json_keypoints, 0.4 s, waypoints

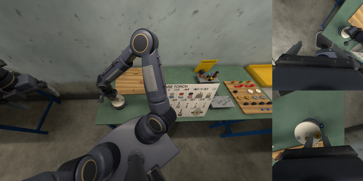R 398 -36 117, 0 0 -100, 64 76 0, 31. L 384 226 409, 0 0 -100, 0 -100 0, 110. Base. Head -32 59. Camera 30 -35 765, 44 -27 -86, -52 -85 0
{"right": {"points": [398.4, -36.7, 236.8, 381.8, -55.7, 116.7, 414.5, -16.9, 116.8]}, "left": {"points": [384.5, 226.5, 529.0, 384.3, 161.4, 409.0, 384.3, 291.4, 408.9]}, "base": [0.0, 0.0, 0.000], "head": [-0.552, 1.028]}

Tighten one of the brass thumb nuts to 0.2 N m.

{"right": {"points": [397.8, -36.6, 235.9, 402.7, -61.7, 115.9, 393.9, -11.7, 115.8]}, "left": {"points": [384.4, 226.3, 529.0, 384.2, 161.3, 409.0, 384.2, 291.3, 409.0]}, "base": [0.1, -0.1, 0.000], "head": [-0.550, 1.028]}
